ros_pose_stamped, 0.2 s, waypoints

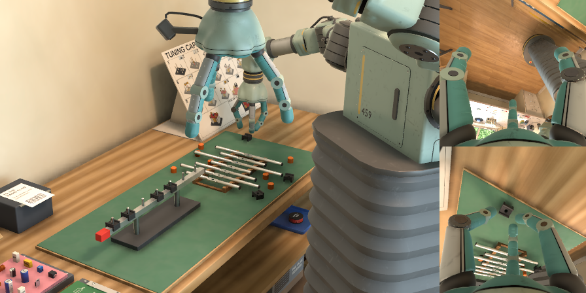R 19 -770 58, 0 0 -100, -57 82 0, 29, tips 0 -40 147, 11 7 147, -11 7 147. L 525 226 534, 0 0 -100, 0 -100 0, 142, tips 0 82 147, 71 -41 147, -71 -41 147. Base. Camera 911 1122 906, -35 -85 -40, -92 38 1
right_pose: {position: {x: 0.0190, y: -0.7702, z: 0.0577}, orientation: {x: 0.299, y: -0.954, z: -0.001, w: 0.000}}
right_gripper: {position: 0.0285}
right_thumb: {thumb_x: 0.0000, thumb_y: -0.0400, thumb_z: 0.1472}
right_index: {index_x: 0.0113, index_y: 0.0068, index_z: 0.1471}
right_middle: {middle_x: -0.0114, middle_y: 0.0074, middle_z: 0.1470}
left_pose: {position: {x: 0.5251, y: 0.2264, z: 0.5343}, orientation: {x: -1.000, y: 0.000, z: 0.001, w: 0.000}}
left_gripper: {position: 0.1421}
left_thumb: {thumb_x: 0.0000, thumb_y: 0.0820, thumb_z: 0.1466}
left_index: {index_x: 0.0711, index_y: -0.0410, index_z: 0.1465}
left_middle: {middle_x: -0.0711, middle_y: -0.0410, middle_z: 0.1465}
base: {forward: 0.0000, left: 0.0000, turn_left: 0.000}

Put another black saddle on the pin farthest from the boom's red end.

right_pose: {position: {x: 0.0193, y: -0.7703, z: 0.0564}, orientation: {x: 0.299, y: -0.954, z: 0.001, w: 0.001}}
right_gripper: {position: 0.0287}
right_thumb: {thumb_x: 0.0000, thumb_y: -0.0398, thumb_z: 0.1472}
right_index: {index_x: 0.0115, index_y: 0.0067, index_z: 0.1470}
right_middle: {middle_x: -0.0113, middle_y: 0.0073, middle_z: 0.1470}
left_pose: {position: {x: 0.5249, y: 0.2265, z: 0.5346}, orientation: {x: -1.000, y: 0.000, z: 0.000, w: 0.000}}
base: {forward: -0.0002, left: 0.0000, turn_left: 0.000}
